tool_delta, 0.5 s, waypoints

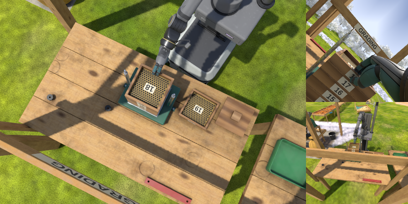R 33 1023 284, -24 86 -44, -42 -50 -76, 7, tips 12 30 104, 18 49 106, 3 49 106. Base. Camera 1276, 1 99 15, 100 -1 0

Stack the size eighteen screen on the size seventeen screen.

R499501500500500500513t500492500i500508500m500509500 B500500500
